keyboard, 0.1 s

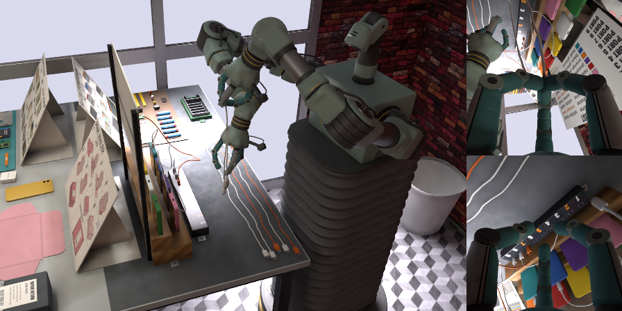R 1 952 1239, -28 93 -24, -71 -36 -61, 30, tips 0 -23 146, 20 12 147, -20 12 146. L -7 637 1112, -44 88 16, -41 -4 -91, 0, tips 0 6 134, 8 -5 133, -5 -3 134. Base. Camera 1116, 2 59 81, 100 -3 0

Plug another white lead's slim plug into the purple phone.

R> d7 r1 s16 e1
